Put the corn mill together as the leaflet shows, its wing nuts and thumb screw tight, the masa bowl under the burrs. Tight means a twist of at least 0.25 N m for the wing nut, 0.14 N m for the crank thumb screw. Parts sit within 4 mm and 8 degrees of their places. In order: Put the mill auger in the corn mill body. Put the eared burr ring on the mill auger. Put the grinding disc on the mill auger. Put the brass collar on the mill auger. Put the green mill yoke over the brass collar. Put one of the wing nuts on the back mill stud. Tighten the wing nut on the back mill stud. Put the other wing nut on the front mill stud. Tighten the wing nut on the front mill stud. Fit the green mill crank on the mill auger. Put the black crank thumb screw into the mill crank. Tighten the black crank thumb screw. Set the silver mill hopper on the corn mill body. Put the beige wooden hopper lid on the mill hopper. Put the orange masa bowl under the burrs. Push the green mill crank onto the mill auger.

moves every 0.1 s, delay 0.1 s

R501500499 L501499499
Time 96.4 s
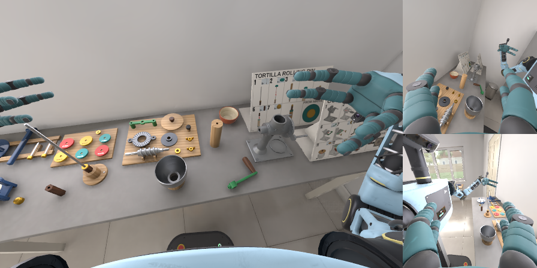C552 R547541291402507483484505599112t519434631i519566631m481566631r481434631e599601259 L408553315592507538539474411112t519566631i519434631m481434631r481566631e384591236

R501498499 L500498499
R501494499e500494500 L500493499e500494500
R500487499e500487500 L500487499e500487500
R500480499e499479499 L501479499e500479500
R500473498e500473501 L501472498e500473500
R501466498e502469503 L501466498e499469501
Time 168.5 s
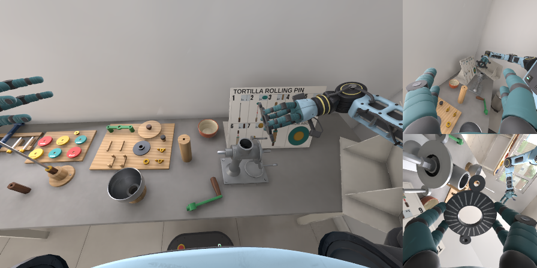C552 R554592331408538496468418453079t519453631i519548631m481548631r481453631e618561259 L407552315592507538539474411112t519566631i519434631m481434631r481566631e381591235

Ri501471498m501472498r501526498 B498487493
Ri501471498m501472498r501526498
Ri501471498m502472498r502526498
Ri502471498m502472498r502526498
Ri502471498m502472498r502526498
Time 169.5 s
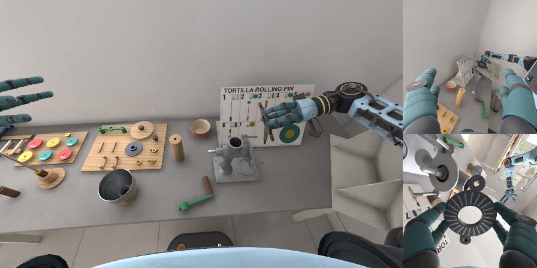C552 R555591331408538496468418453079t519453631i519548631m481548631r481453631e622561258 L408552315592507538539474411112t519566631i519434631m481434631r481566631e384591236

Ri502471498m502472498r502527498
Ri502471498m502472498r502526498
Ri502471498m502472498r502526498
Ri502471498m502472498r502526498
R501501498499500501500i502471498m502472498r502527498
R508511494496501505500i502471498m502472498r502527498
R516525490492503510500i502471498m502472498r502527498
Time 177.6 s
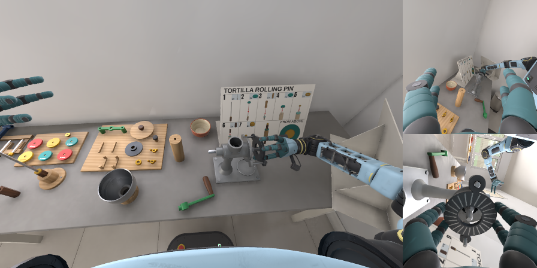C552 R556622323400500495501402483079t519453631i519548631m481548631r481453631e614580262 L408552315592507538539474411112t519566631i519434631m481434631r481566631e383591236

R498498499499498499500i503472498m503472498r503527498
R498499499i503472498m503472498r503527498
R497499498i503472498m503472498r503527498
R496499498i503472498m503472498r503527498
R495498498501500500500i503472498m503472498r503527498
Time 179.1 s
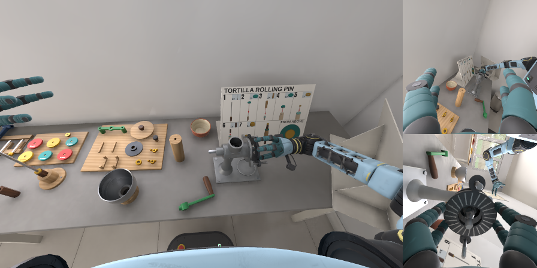C552 R551623322400501493500402481079t519453631i519548631m481548631r481453631e614580262 L408552315592507538539474411112t519566631i519434631m481434631r481566631e384591236

R495499498499501499500i503472498m503472498r503527498
R495499499499501499500i503472498m503472498r503527498
R496499499i503472498m503472498r503527498
R496499499499500500500i503472498m503472498r503527498
R496499498499500500500i503472498m503472498r503527498
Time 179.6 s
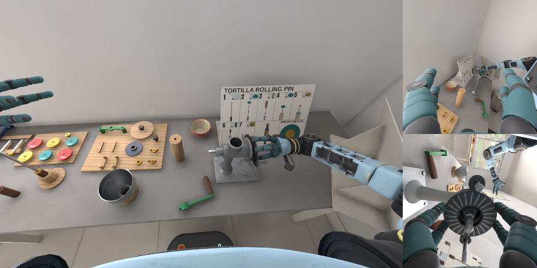C552 R549623323400502494499401483079t519453631i519548631m481548631r481453631e614580262 L408552315592507538539474411112t519566631i519434631m481434631r481566631e384591236

R496499498i503472498m503472498r503527498
R496499498i503472498m503472498r503527498
R496499498500501500500i503472498m503472498r503527498
R496499498501501500500i503472498m503472498r503527498
R496499498i503472498m503472498r503527498
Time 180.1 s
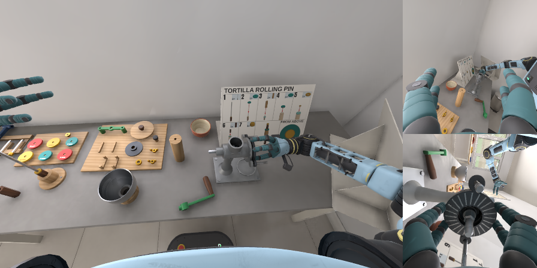C552 R548623322400502494499401483079t519453631i519548631m481548631r481453631e614580262 L408552315592507538539474411112t519566631i519434631m481434631r481566631e384591236

R496499499502501500500i503472498m503472498r503527498
R496498499502501500500i503472498m503472498r503527498
R496498499502501500500i503472498m503472498r503527498
R495498499i503472498m503472498r503527498
R495499499501501501500i503472498m503472498r503527498
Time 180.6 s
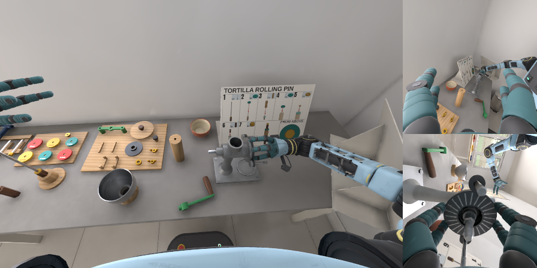C552 R546623322400502496499402482079t519453631i519548631m481548631r481453631e614580262 L408552315592507538539474411112t519566631i519434631m481434631r481566631e383591236

R495499498500501502500i503472498m503472498r503527498
R494499498500501503500i503472498m503472498r503527498
R495499499499500504500i503472498m503472498r503527498
R496499499498499505500i503472498m503472498r503527498
Ri503472498m503472498r503527498
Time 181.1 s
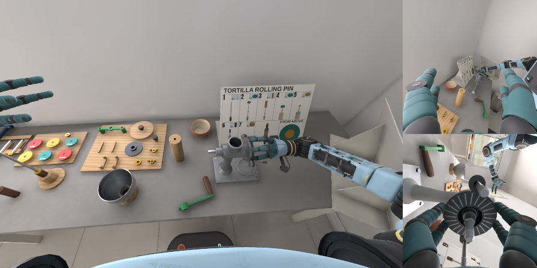C552 R546623322400499497502402481079t519453631i519548631m481548631r481453631e613581262 L408552315592507538539474411112t519566631i519434631m481434631r481566631e383591236

R498499499500500500500i503472498m503472498r503527498
Ri503472498m503472498r503527498
Ri503472498m503472498r503527498
Ri503472498m503472498r503527498
Ri503472498m503472498r503527498
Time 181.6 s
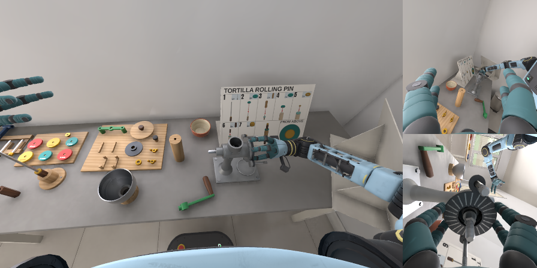C552 R546623323400498496503402482079t519453631i519548631m481548631r481453631e613581262 L408552315592507538539474411112t519566631i519434631m481434631r481566631e383591236

R499499499500500500500i503472498m503472498r503527498
Ri503472498m503472498r503527498
Ri503472498m503472498r503527498
Ri503472498m503472498r503527498
Ri503472498m503472498r503527498
R500499499500500500500i503472498m503472498r503527498
Ri503472498m503472498r503527498
Ri503472498m503472498r503527498
Ri503472498m503472498r503527498
Rt499511500i502483500m502483500r502516500
Rt500502500i500497500m500497500r500503500
Rt500498500i500502500m500502500r500498500
Rt500497500i500504500m500504500r500497500
Rt500492500i500508500m500508500r500493500
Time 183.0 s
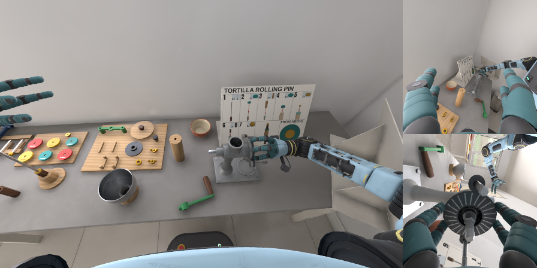C552 R547623323400499496502402482082t519451630i519550631m481549631r481451631e614581262 L408552315592507538539474411112t519566631i519434631m481434631r481566631e384591236

Rt500491500i500508500m500509500r500491500
R500500499t500494500i500505500m500504500r500494500
Rt500498500i500501500r500498500
R506500499t500501500
R521500500501500501500
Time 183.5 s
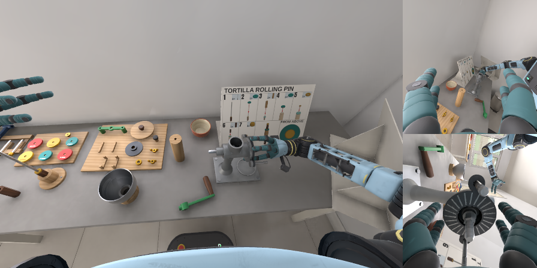C552 R547623323400499496502402482099t519442631i519557631m481557631r481443631e614581262 L408552315592507538539474411112t519566631i519434631m481434631r481566631e384591236

R538500501
R552500501501500500500
R551494503505500496500
R535480507514500487500
R514464511524499479500
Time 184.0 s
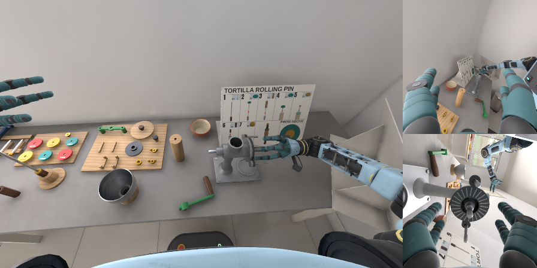C552 R560623323400499497502402481097t519443631i519557631m481556631r481443631e614580262 L408552315592507538539474411112t519566631i519434631m481434631r481566631e384591236

R497452514531497472500
R483448516534493470500
R471450518536489469500
R460456520535485470500
R450463521534481472500
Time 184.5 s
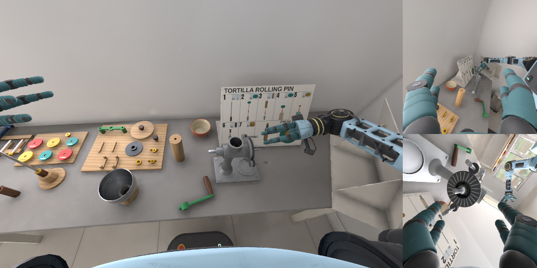C552 R560607329406534497473420446097t519444631i519557631m481556631r481443631e621565258 L408552315592507538539474411112t519566631i519434631m481434631r481566631e384591236

R446471521531480475500
R450477518526481480500
R460484514519485485500
R475490508511491491500
R488495503506496495500
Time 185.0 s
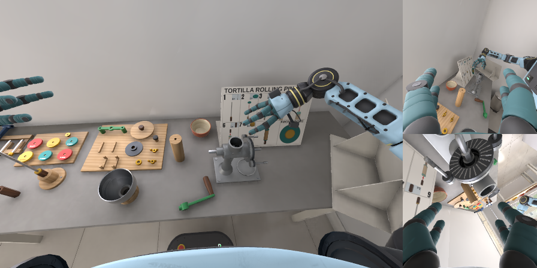C552 R542597337424565495470459414097t519444631i519557631m481556631r481443631e616565270 L408552315592507538539474412112t519566631i519434631m481434631r481566631e384591236

hold
hold
hold
hold
hold
B500502502
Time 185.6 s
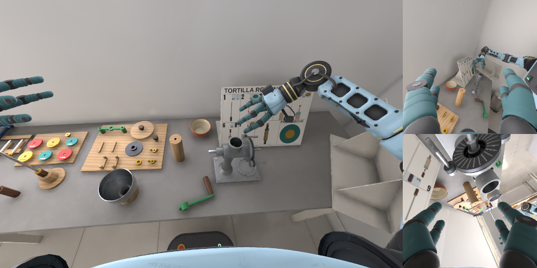C552 R539596338427569496472464411097t519444631i519557631m481556631r481443631e614565273 L408552315592507538539474411112t519566631i519434631m481434631r481566631e384591236

B502510510
B504523523
B506537536
B507548547
B508556555
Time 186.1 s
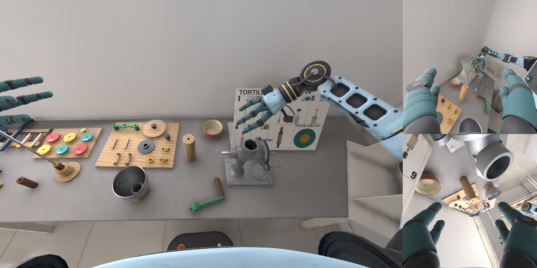C552 R538596338427568496472464411097t519444631i519557631m481556631r481443631e615565271 L407552315592507538539474412112t519566631i519434631m481434631r481566631e384591238

B508561560
B508562560
B507558557
B506551550
B506541541
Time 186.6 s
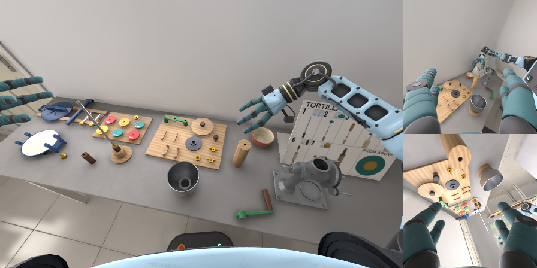C552 R539596338428569496472464411097t519444631i519557631m481556631r481443631e619565270 L408552315592507538539474412112t519566631i519434631m481434631r481566631e388591237

B505529529
B503515515
hold
R505500498500500501500
hold
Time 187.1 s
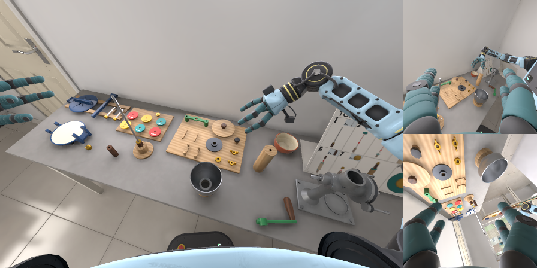C552 R540596338427569496472464411097t519444631i519557631m481556631r481443631e615565272 L409552315592507538539474411112t519566631i519434631m481434631r481566631e385591236

hold
hold
hold
hold
hold
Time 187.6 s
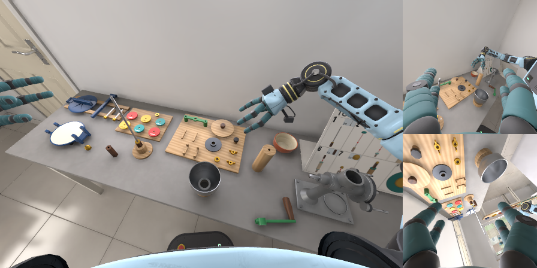C552 R539596338427568495472464411097t519444631i519557631m481556631r481443631e615565272 L408552315592507538539474411112t519566631i519434631m481434631r481566631e384591236

hold
hold
hold
R492513503504496496500t500510500i500491500m500492500r500508500
R484527507509491490500t500513500i500487500m500488500r500512500
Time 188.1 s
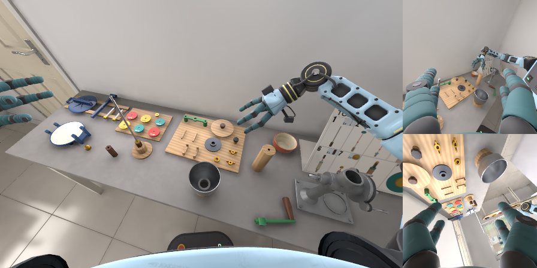C552 R539596338427568495472464411096t519444631i519556631m481556631r481444631e614565273 L408552315592507538539474411112t519566631i519434631m481434631r481566631e384591236

R475542512514484484500t500513500i500487500m500489500r500511500
R470550515518479478500t500513500i500488500m500489500r500511500
R467554516519474475500t500513500i500488500m500489500r500511500
R466554516520471472500t500513500i500488500m500489500r500511500
R466554516518469472500t500505500i500488500m500488500r500511500
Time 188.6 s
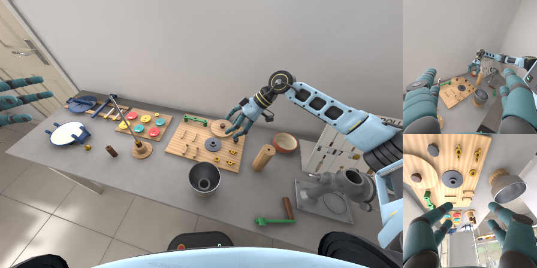C552 R529614343447585494490486401056t519465631i519538631m481540631r481460631e605569283 L408552315592507538539474412112t519566631i519434631m481434631r481566631e384591236

R467554516516467471500t500505500i500495500m500490500r500511500
R467554516513468472500i500495500m500495500r500505500
R468553516510469474500t500501500i500499500r500501499
R472547514508475479500t500505499i500491498m500492498r500507498
R477539511506481484500t499500500i500499500m500499500r500501500
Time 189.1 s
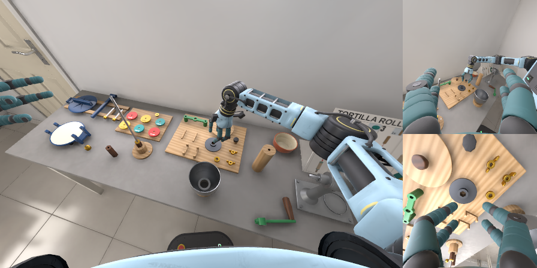C552 R517636350484598494531499405042t519471631i519529631m481530631r481470631e582572297 L408552315592507538539474412112t519566631i519434631m481434631r481566631e384591236

R486525507504488490500t500505500i500493499m500492499r500508499
Rt500499501i500502501m500501501r500499501
Rm500501500
hold
Rm500502500
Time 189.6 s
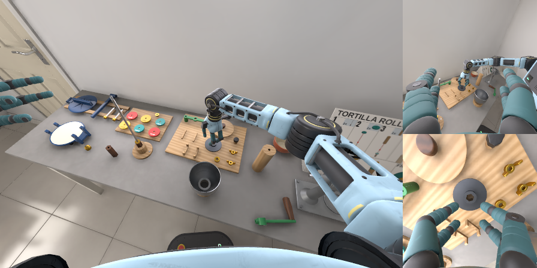C552 R513644353496600496544498410037t519473631i519526631m481526631r481473631e567574300 L408552315592507538539474411112t519566631i519434631m481434631r481566631e384591236

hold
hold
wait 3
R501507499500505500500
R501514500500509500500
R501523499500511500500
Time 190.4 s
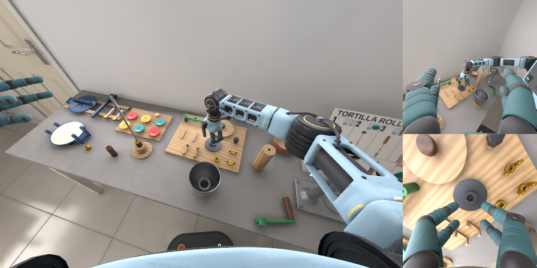C552 R513645353496600496542498409038t519473631i519527631m481527631r481472631e567574300 L408552315592507538539474411112t519566631i519434631m481434631r481566631e384591236

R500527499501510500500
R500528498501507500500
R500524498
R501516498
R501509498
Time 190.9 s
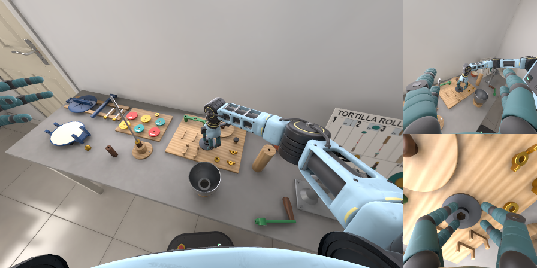C552 R512654353495600498532499405038t519473631i519527631m481527631r481473631e564578299 L408552315592507538539474411112t519566631i519434631m481434631r481566631e384591236

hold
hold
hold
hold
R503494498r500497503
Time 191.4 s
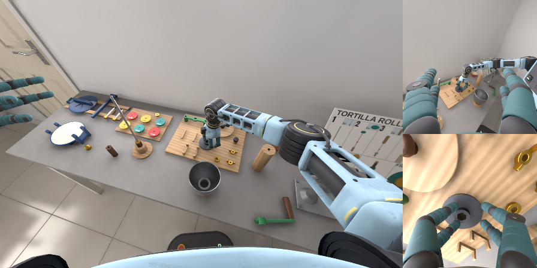C552 R512655354494600499531501405038t519473631i519527631m481527631r481474629e564578300 L408552315592507538539474411112t519566631i519434631m481434631r481566631e384591237

R502481498
R498471501
R491467503498499499500
R483477504498499498500r500501499
R478489505498499498500
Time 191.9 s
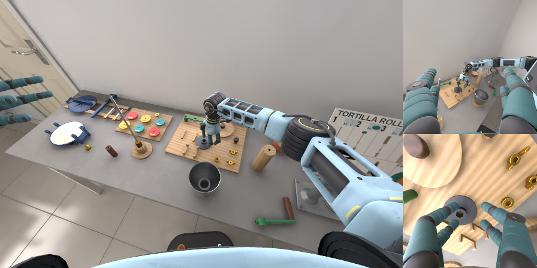C552 R511647354496600497532499405038t519473631i519527631m481527631r481471632e565576300 L408552315592507538539474412112t519566631i519434631m481434631r481566631e384591236

R481498504
hold
hold
hold
hold
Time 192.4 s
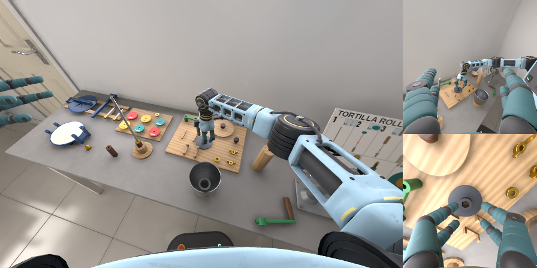C552 R505646355497600495532497405038t519473631i519527631m481527631r481472631e556574301 L408552315592507538539474411112t519566631i519434631m481434631r481566631e385591236

hold
R494508500501501501500
R487515502501503502500
R486522502
R490522501
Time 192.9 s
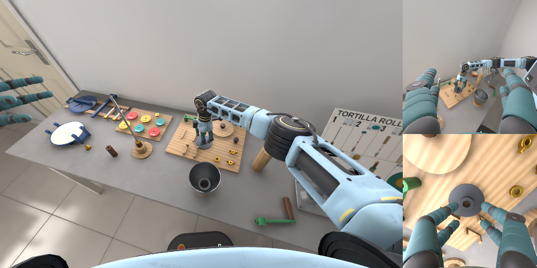C552 R503649356496600496531497405038t519473631i519527631m481527631r481472631e553575301 L408552315592507538539474411112t519566631i519434631m481434631r481566631e384591236

R495522499501501501500
R499519498
R500516498
hold
Rm500502504
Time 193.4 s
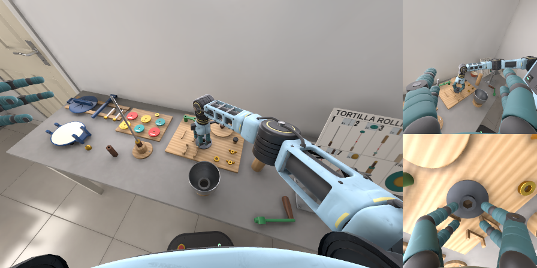C552 R501654358494600495530497405038t519473631i519527631m481525628r481472631e545577301 L408552315592507538539475411112t519566631i519434631m481434631r481566631e384591238

Rm500503505
Rm500504505
Rm500504506
Rt500506500i500495500m500500504r500505500
R499514500m500499503
Rt500506500i500495500m500499502r500505500
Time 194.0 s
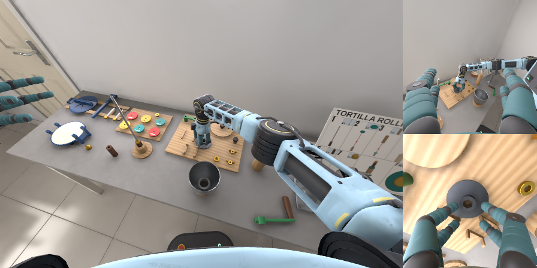C552 R501653357494600494530496405037t519474631i519527631m481525629r481473631e544576300 L408552315592507538539474411112t519566631i519434631m481434631r481566631e384591237

Rt500506500i500495500m500499502r500505500
Rt500506500i500495500r500505500
Rt500506500i500495500m500505503r500505500
Rt500506500i500495500r500505500
Rt500506500i500495500r500505500
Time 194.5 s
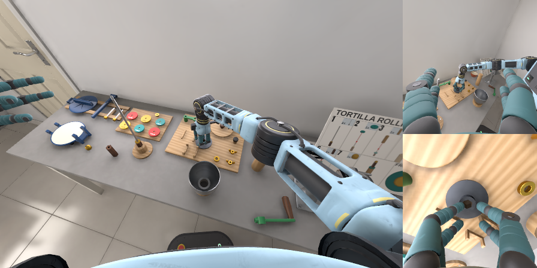C552 R501654357494600494530496405019t519484631i519519631m481525628r481481631e544576300 L408552315592507538539474411112t519566631i519434631m481434631r481566631e384591237

Rt500506500i500495500r500505500
Rt500506500i500495500m500504504r500505500
Rt500506500i500495500r500505500
Ri500495500r500505500
Ri500495500r500505500
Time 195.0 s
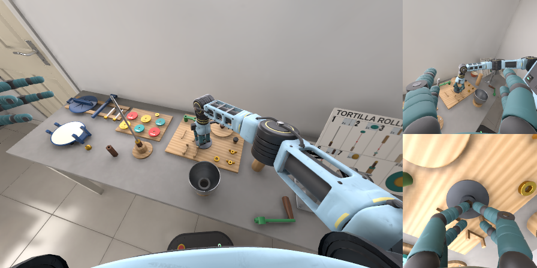C552 R501654357494600494530497405003t519493631i519512631m481526627r481488631e544576300 L408552315592507538539474411112t519566631i519434631m481434631r481566631e384591237

Ri500495500r500505500
Ri500495500r500505500
Rt500504498i500495498m500500503r500503498
Rt500505498i500494497m500498503r500504498
hold
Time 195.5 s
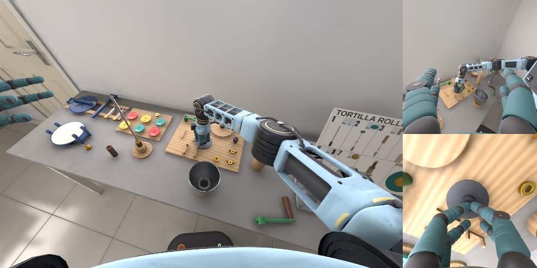C552 R501654357494600494530497405000t519495631i519508632m481526627r481495630e544576300 L408552315592507538539474411112t519566631i519434631m481434631r481566631e384591237

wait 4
R499507501
R499501501t500503499i500495498
R499496502
R500491501t500503498
R501487501
